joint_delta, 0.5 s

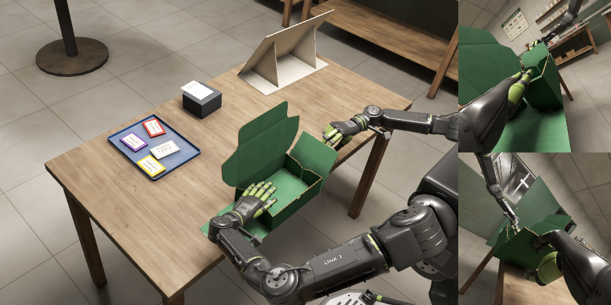R joints 34 51 -48 90 144 -50 -92, 462 -121 891, 14 70 -70, 13 68 72, 43, tips 15 18 124, 23 76 126, 6 76 125, -10 40 66, -22 39 60. L joints 44 53 -64 73 144 -61 -92, 466 209 808, -1 -53 -85, -23 82 -52, 28, tips 51 -105 75, 27 -144 97, 4 -153 102, -17 -144 97, -40 -124 84. Torso joints 402. Base. Camera -57 936 1921, 50 -53 -69, -70 -71 5

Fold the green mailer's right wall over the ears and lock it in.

R503394527475478481508501t500501500m500500501r500500500l501500501 L496494495492496499497502t501502501i500501501r500500500l500502503 B500500500
